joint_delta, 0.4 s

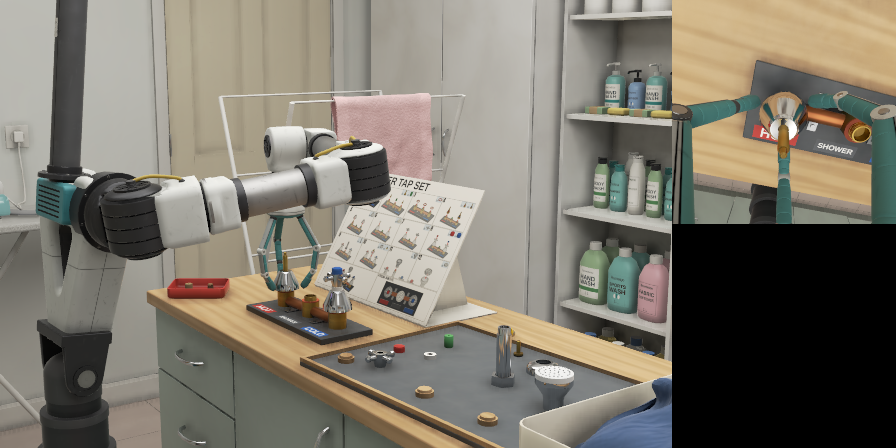R joints 105 22 -91 94 -81 92 2, 491 34 944, 0 0 -100, -32 -95 0, 63, tips 0 -37 200, 33 19 199, -33 19 199. Torso joints 275. Base. Camera -575 -1607 1430, 58 79 -18, 81 -59 -1

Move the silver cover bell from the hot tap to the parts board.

R497501498502497497501487t500508500i494497500m506497500 B500500500
